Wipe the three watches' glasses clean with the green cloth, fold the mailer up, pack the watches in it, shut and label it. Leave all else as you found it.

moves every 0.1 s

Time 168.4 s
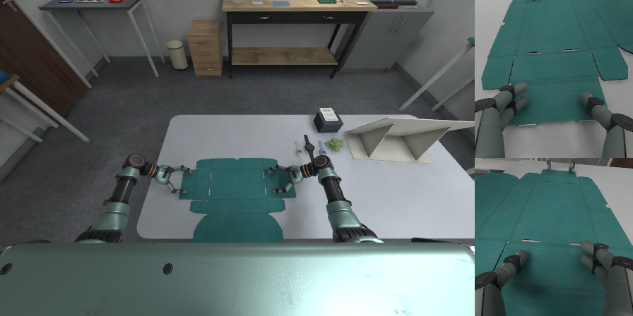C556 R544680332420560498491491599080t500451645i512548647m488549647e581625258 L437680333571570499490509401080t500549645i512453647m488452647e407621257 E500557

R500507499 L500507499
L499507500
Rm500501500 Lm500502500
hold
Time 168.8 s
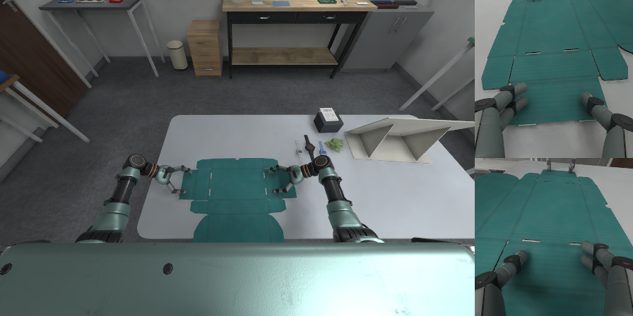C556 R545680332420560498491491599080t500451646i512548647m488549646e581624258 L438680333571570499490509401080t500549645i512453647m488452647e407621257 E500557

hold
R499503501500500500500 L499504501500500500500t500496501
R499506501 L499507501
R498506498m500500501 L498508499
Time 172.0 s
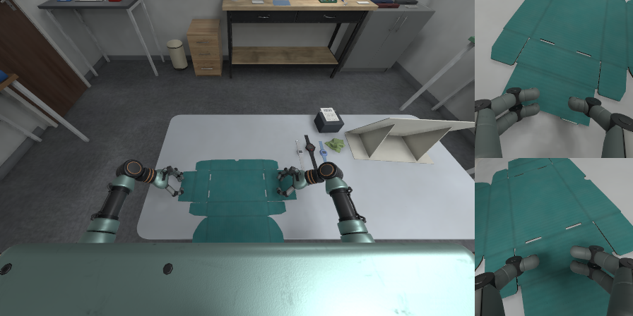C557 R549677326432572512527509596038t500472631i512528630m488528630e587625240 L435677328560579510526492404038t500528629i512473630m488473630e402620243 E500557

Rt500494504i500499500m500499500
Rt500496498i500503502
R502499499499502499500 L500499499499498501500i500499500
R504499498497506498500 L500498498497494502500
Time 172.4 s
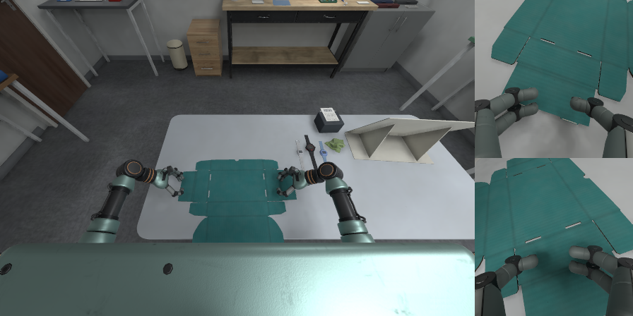C557 R549677326432573512528510596040t500470631i512528630m488528630e587625240 L435677328560580510527492404042t500530630i512472631m488472631e403621243 E500557

R506499498495510496500 L500497497496490504500
R508499499493514495500m500501500 L500498498494486505500
R509499501492516493500 L500499500493484505500
R509500501491516493500 L500500500492483505500
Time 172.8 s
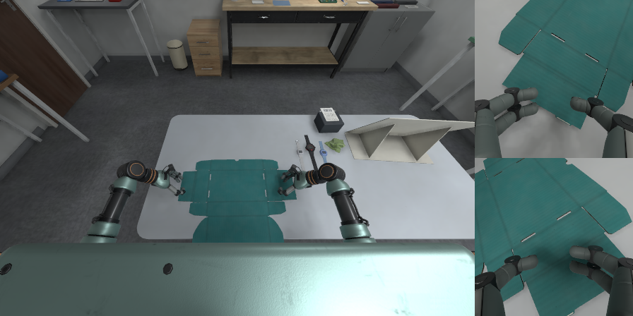C556 R553677326442580517548516586041t500470629i512528631m488529631e587625237 L435677328551585514547486413042t500530630i512471631m488472631e403621240 E500557

R508500502491516493500 L499500500492483506500
R509500501491517493500 L499500500492482506500
R509499501492517493500 L500499501492483506500
R509499501491516493500 L500499500492483506500
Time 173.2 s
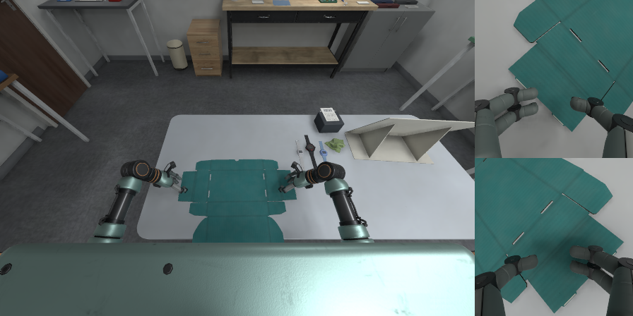C557 R557677327454587519568521570041t500470629i512528631m488529631e586625236 L435677328540590515568481429042t500530630i512471631m488472631e407623239 E500557

R508499502491516493500 L500499501492483506500
R508500502491516492500 L499500501492483506500
R508500502491516492500 L499500501492483506500
R508500502491516493500 L499500500492483506500
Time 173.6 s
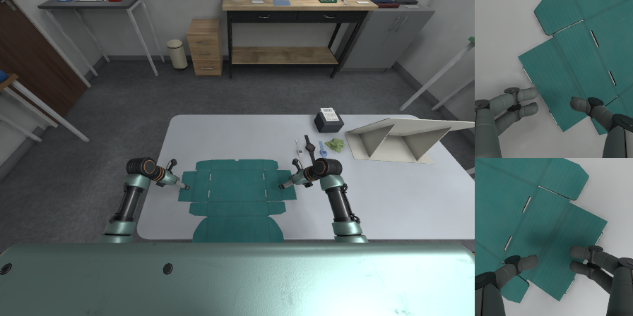C557 R560677328467593516584521550041t500470629i512528631m488529631e582627239 L434677328529595513584481450042t500530630i512471631m488472631e412625241 E500557

R509499501492516493500 L500500500493483506500
R509500501491516493500 L500500500493483506500
R509500502491516493500 L500500500492483506500
R509500502491517492500 L500500501492483506500
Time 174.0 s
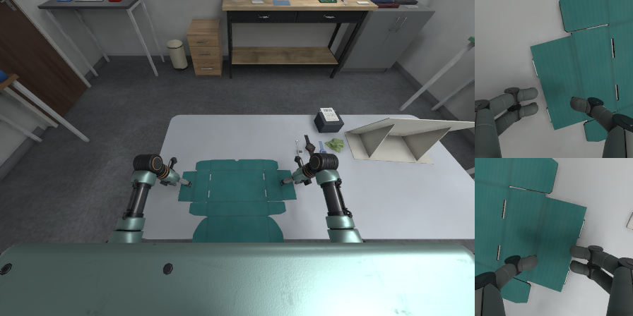C557 R564677329479597510595518526041t500470629i512528631m488529631e578627243 L433677329518598508595484474042t500530630i512471631m488472631e419627244 E500557

R508500501491516492500 L500500501492483506500
R507500502491516493500 L500501500492483506500
R506506502492514494500 L499505501493485505500
R506515501495510495500 L498514501495490503500
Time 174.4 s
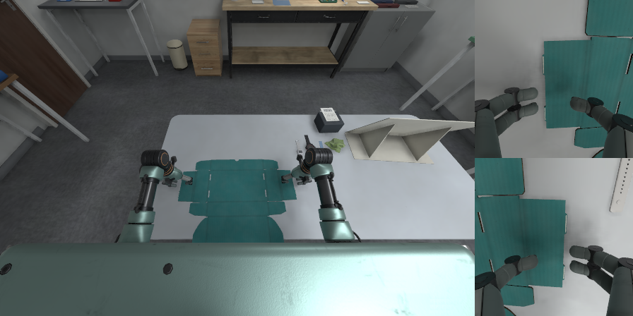C557 R568679329490599501599510504041t500470629i512528631m488529631e574628249 L433679329510600501599490497042t500530630i512471631m488472631e425628248 E500557

R503519500497506497500 L499518501497495502500
R499516499 L501517499
R496510499 L504511499
R493505499 L508505499501500500500
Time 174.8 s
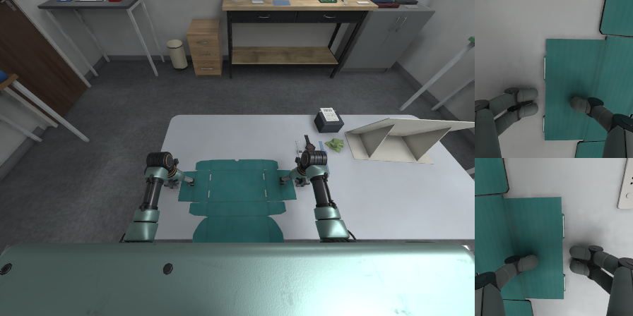C557 R568685330492600500600508500041t500470629i512528630m488529630e571628250 L433685329508600500600492500042t500530630i512471630m488472630e428628250 E500557

R490503498 L511503499
R489503499i500501501 L511503499m500499501
R491500499 L508500499
R496496499 L504496499
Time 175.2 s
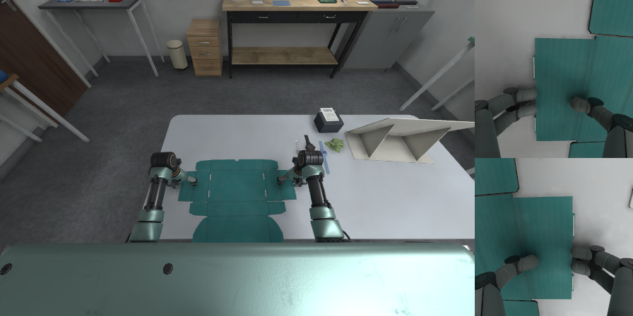C556 R564685330492600500600508500043t500470629i512530631m488531630e568628251 L437685330508600500600492500044t500530630i512470631m488470631e431629250 E500557

R498492498m500499501 L502492499
R498488498 L502489499
R498486498i500498500 L502486498i500502500m500502500
R496487499500500501500m500497500 L504486498500500499500
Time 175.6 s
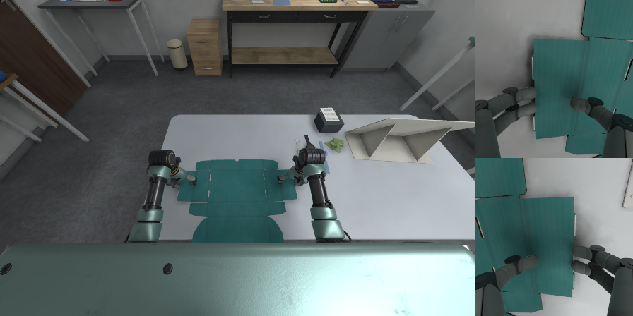C557 R564681329492600500600508500044t500470629i512531631m488531631e568628250 L437681329509600500600491500044t500530630i512469631m488469631e431629250 E500557

R494486499500500502500i500497499 L506486499500500498500i500503499m500503499
R491484500500500504500i500496499m500496499 L509484500500500496500
R489484500500500505500 L511484500500500495500i500505499m500505499
R486484499500500506500i500494498m500493498 L514484500500500494500i500506498m500506498
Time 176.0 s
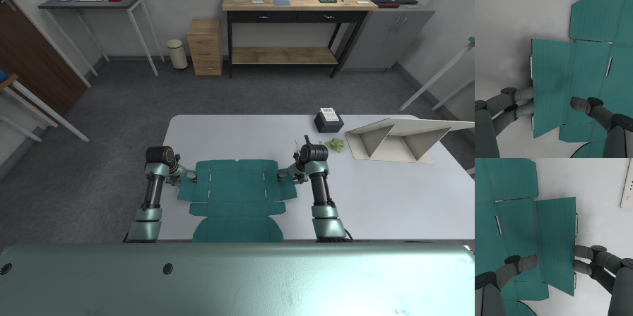C557 R561674330488599500599512500046t500470629i512533632m488533632e568628251 L440674329513599500599487500047t500530630i512467632m488467632e431629250 E500557

R484486499500499507500i500493498 L516487500500500493500i500508498m500507498
R482488499500499507500i500492497m500492497 L518488500500500493500m500508498
R481492499500500507500i500492498m500492498 L519491500500500493500i500509498m500508498
R480495499499500507500m500492499 L521494500500501493500m500508499
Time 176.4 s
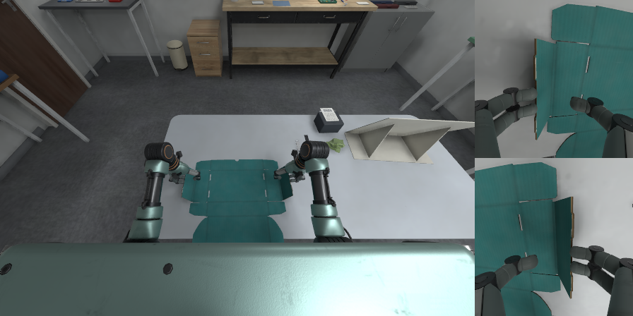C556 R555669330480598501598520500040t500470629i512527629m488528629e567628252 L446669330520598500598480501041t500530630i512472629m488472629e432629252 E500557

R480498499499500507500 L521498500500501493500
R479499499500500506500i500498501 L521499500500500494500
R487500499500500504500i500501502m500500502 L512501500500500496500i500500502m500500502
R502502500i500503503m500502503 L498502499i500498503m500498503
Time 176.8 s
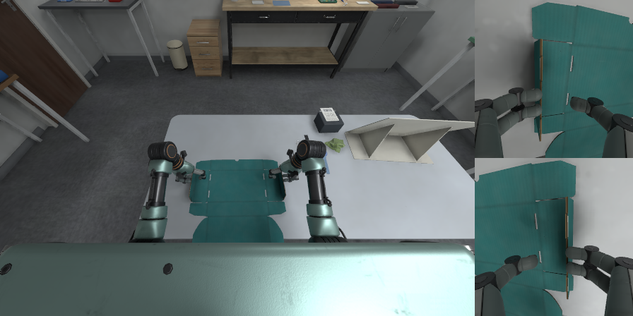C556 R549668330474597500597526500036t500470629i512523628m488523628e564629252 L452668330526597500597474500036t500530630i512477628m488477628e435629252 E500557

R514502500500500499500i500504503m500503503 L486502499500500501500i500497503m500497503
R519503500i500505503m500504503 L482503499i500495503m500495503
R520504500500500499500i500506503m500505503 L480504499499500501500i500495503m500495503
R522504500 L478504499i500495503m500495503
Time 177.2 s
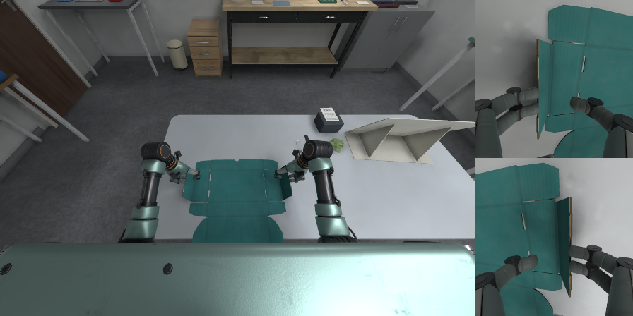C557 R557669330476597500597524500040t500470629i512528631m488528631e570628252 L444669330524597500597476500041t500530630i512472631m488472631e429628252 E500557

R522496500i500504502m500503502 L478496499500500500500i500496502m500496502
R522481499i500501500m500501500 L478481498i500499500m500499500
R516476498i500500499m500500499 L484477498i500500499m500500499
L491485499i500501498m500501498
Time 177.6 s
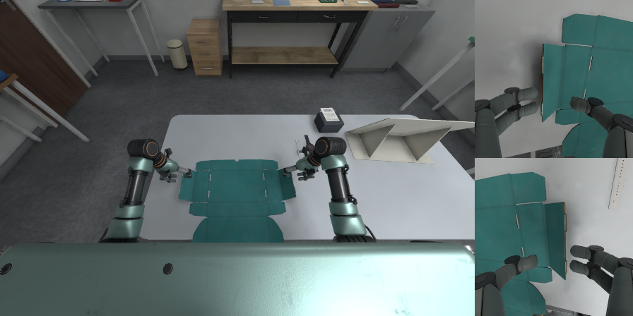C557 R564663329476597500597524500042t500470629i512530631m488529631e581626252 L437663329524597500597476500043t500530630i512471632m488471632e418626252 E500557

R502496499i500499499m500500499 L498496499
hold
hold
hold
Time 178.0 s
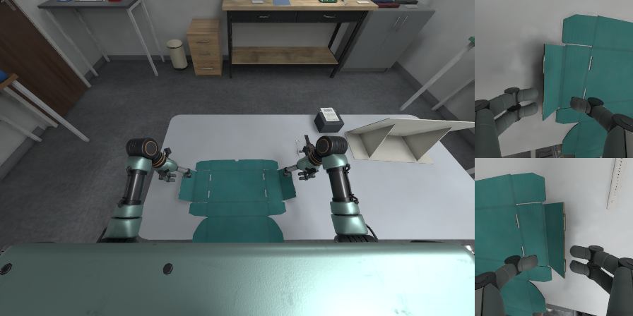C557 R565663329476597500597524500042t500470629i512529631m488529631e581625252 L436663329524597500597476500042t500530630i512471630m488471630e417625252 E500557

hold
L501499499
R501500499 L501499499
L501499499
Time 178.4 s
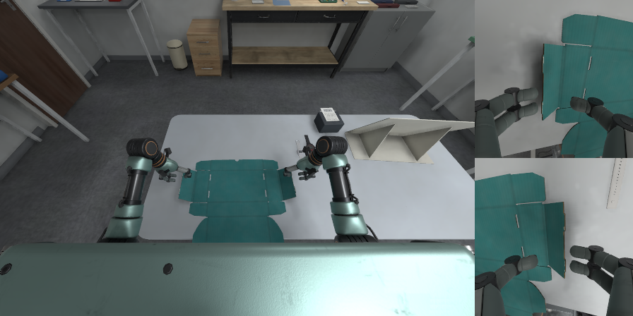C557 R565663330476597500597524500042t500470629i512529631m488529631e582625252 L437663329524597500597476500042t500530630i512471630m488471630e418626252 E500557

hold
hold
hold
Lt500505506i500494506m500494506
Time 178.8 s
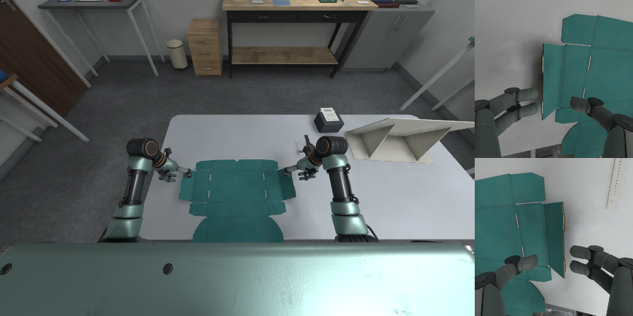C557 R565663330476597500597524500042t500470629i512529631m488529631e582625252 L437663329524597500597476500043t500531630i512471631m488471631e418626252 E500557

Lt500516513i500481514m500481514
Lt500529516i500465516m500465516
Lt500535510i500463509m500463509
Lt500526503i500476502m500476502
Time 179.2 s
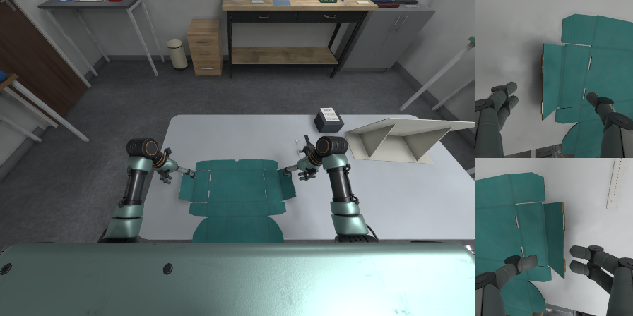C557 R565663329476597500597524500042t500470629i512529631m488529631e582625252 L437663329524597500597476500106t500559647i512437647m488437647e418626252 E500557

Lt500516499i500489499m500489499
hold
hold
hold
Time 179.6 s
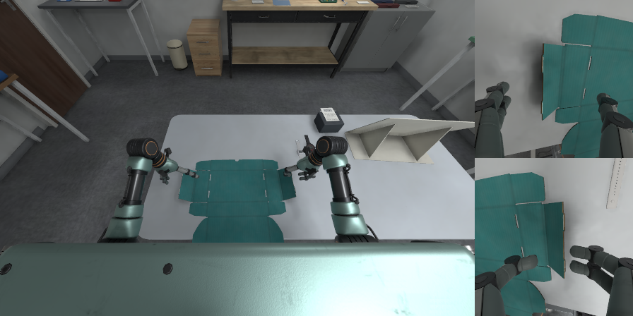C557 R565663329476597500597524500042t500470629i512529631m488529631e582625252 L437663329524597500597476500126t500575646i512426646m488426646e418626252 E500557

Rt500495506i500505505m500505505
Rt500484514i500519514m500519514
Rt500470516i500534516m500534516
Rt500464510i500537509m500537509
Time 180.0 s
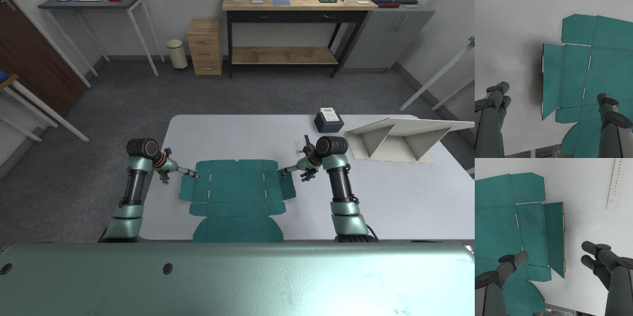C557 R565663330476597500597524500092t500447646i512556647m488556647e582625252 L437663329524597500597476500126t500576646i512426646m488426646e418626252 E500557

Rt500474503
Rt500485498i500511499m500511499
hold
Rt500497499m500501500
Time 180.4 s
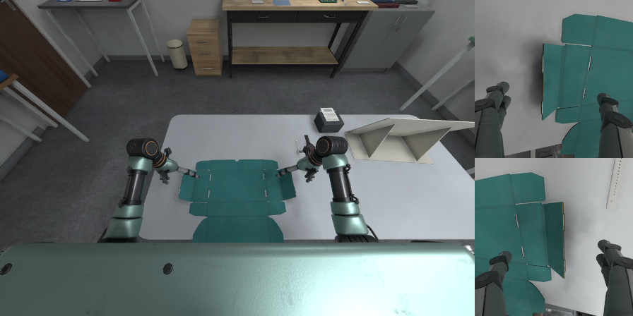C557 R565663329476597500597524500126t500426645i512574646m488574646e582625252 L437663329524597500597476500126t500576646i512426646m488426646e418626252 E500557

R499498499t500504500i500495500m500495500 L500497498501501500500t500495499i500505500m500505500
R497492501501499501500t500514500i500488500m500487500 L502486495502503500500t500488499i500512500m500513500
R495486503502498501500t500513500i500488500m500488500 L505476491504506499500i500512500m500512500
R494483504502498502500t500509500i500489500m500489500 L508481486506510497500t500490500i500511500m500511500
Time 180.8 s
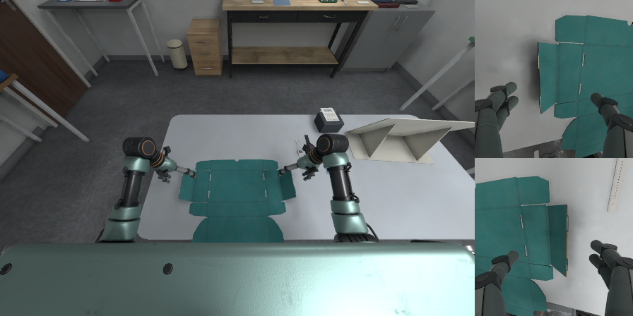C557 R563660330475597501597525502106t500438646i512561647m488561647e581625253 L438657327525597502597475494109t500564645i512438647m488438647e416625251 E500557

R493484505502497503500t500506500i500489500m500489500 L510493482508514496500t500492500i500511500m500511500
R490490508503496504500t500505500i500488500m500488500 L512501480509517496500t500494500i500512500m500512500
R486498510504495504500t500505500i500489500m500489500 L513503480510517496500t500495500i500504500m500504500
R484503511504494505500t500506500i500488500m500489500 L513504480510516496500t500494500i500505500m500504500
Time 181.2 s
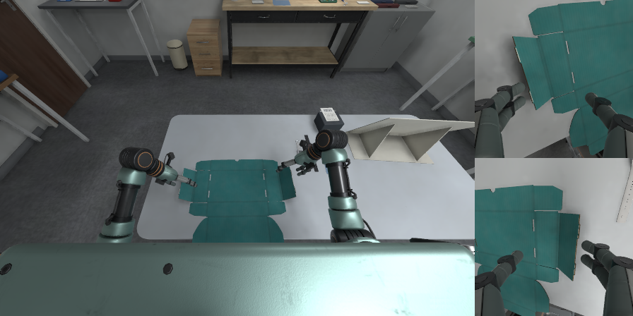C557 R560657334470595503595530508088t500444646i512549647m488549647e580625256 L442657321531595507592472472091t500557646i512449647m488449647e413625241 E500557

R484504512504494506500t500507500i500488500m500488500 L513504479510516496500t500492500m500503500
R484504513505494506500t500509500i500488500m500488500 L513504479510517496500t500495501i500507500m500508500
R484504512505494505500t500509500i500488500m500488500 L512503480509517496500t500501500i500502500m500502500
R484503512505494505500t500509500i500495500m500495500 L512503480509517496500t500501500i500502500m500502500
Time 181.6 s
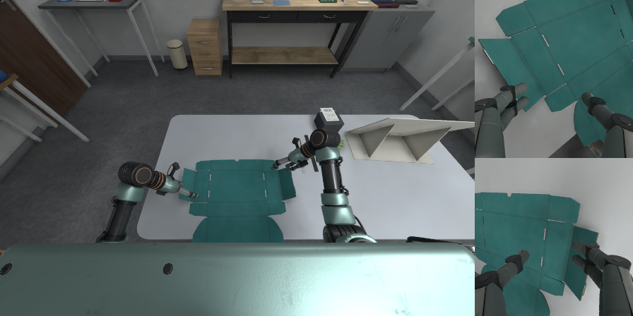C557 R552659340462592506591537520062t500455646i512534647m488534647e575625259 L448659312539591512579474445081t500552646i512453647m488454647e411624229 E500557

R484503512504494505500t500509500i500495500m500495500 L512504480510516496500t500485499i500511499m500510499
R484504512504495506500t500510500 L513504480510516495500t500497500i500499500m500498500
R484504512505495506500t500503499i500496499m500496499 L512504480510516495500m500496500
R485503512505494506500t500514497i500488497m500488497 L512503480510516496500
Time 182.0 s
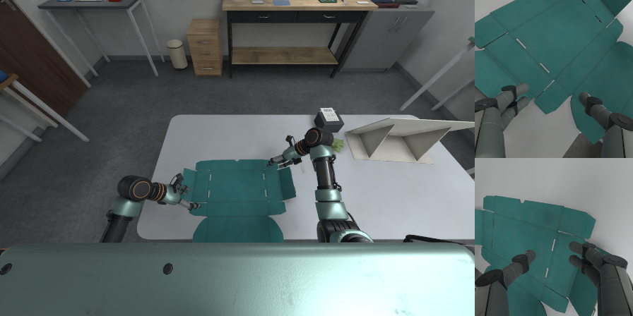C557 R545660345454588509586542529048t500464645i512530646m488530646e572625262 L453661304548587515563478425077t500548646i512454647m488453647e408621219 E500557

R484503512505494505500t500502500i500499500m500499500 L513504479510517496500
R484504512505494505500t500512498i500494499m500494499 L513503480510517496500
R484504512505494506500t500498501i500506501m500505501 L513504480509516496500
R484504512504494506500t500498501 L512504480509516496500
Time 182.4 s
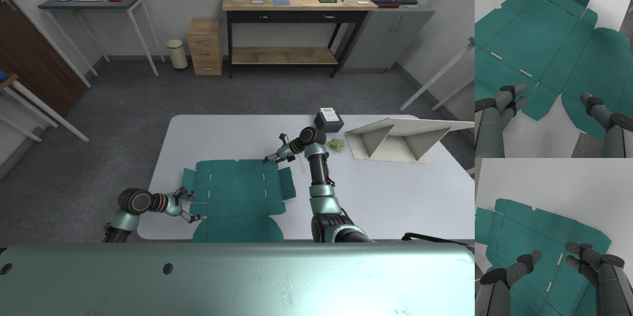C557 R538662351446584509579547540038t500471645i512527646m488527646e568624266 L459662296556582514542487410079t500549646i512453647m488452647e408618211 E500557

R485503512505495505500i500505501m500505501 L513504480510516496500
R484503513505494505500 L512503480510517496500
R483503513505494506500 L513503479510517496500
R484503513505494506500 L512504480510517496500
